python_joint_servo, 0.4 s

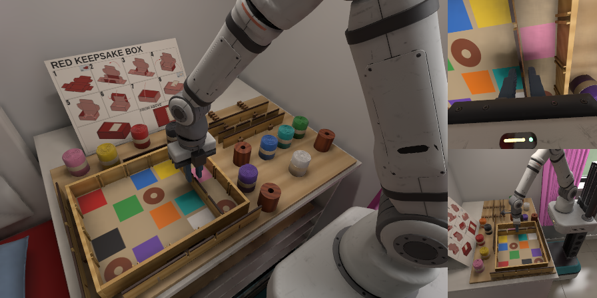R joints -25 28 118 0 34 27, 474 191 76, 0 0 -100, -5 -100 0, 20. Torso joints 520. Base. Camera 76 399 593, 58 -44 -68, -57 -82 5
arm.servo_j([-0.431, 0.486, 2.068, 0.005, 0.591, 0.477])
arm.gripper.move(0.020)
torso.move(0.520)
base.move(0.000, 0.000, 0.000)

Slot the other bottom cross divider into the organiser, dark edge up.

arm.servo_j([-0.386, 0.377, 2.037, 0.004, 0.728, 0.723])
base.move(0.000, 0.000, -0.001)
